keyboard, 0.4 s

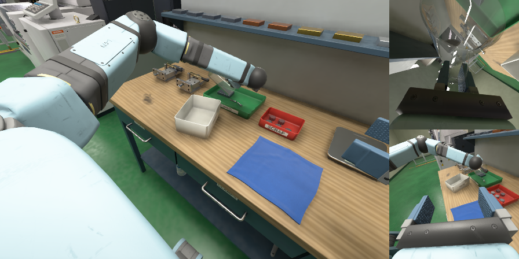R 302 206 191, -56 7 83, 83 3 56, 94. L 154 315 697, -36 29 89, -66 59 -46, 22. Camera 1385, 0 69 73, 100 0 0

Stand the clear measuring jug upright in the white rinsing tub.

L> a23 r13 s21 k3 q5 l15 x22
